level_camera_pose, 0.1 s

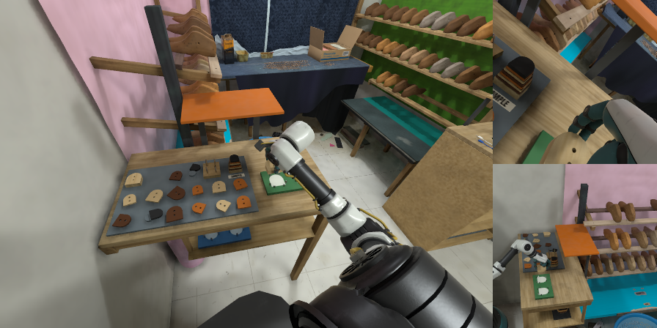R 100 512 537, -1 100 0, -23 0 97, 56, tips 15 11 124, 24 82 126, 6 83 125, -10 43 56, -22 42 51. Base. Head -31 44. Camera 624, 0 69 72, 100 0 0
R525628384499600500477500597056t500500500i500500500m500500500r500500500l500500500 B500500500 E500500

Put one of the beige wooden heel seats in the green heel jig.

R525628384499600500477500597041t500512499i500494500m500494499l501499501 B500500478
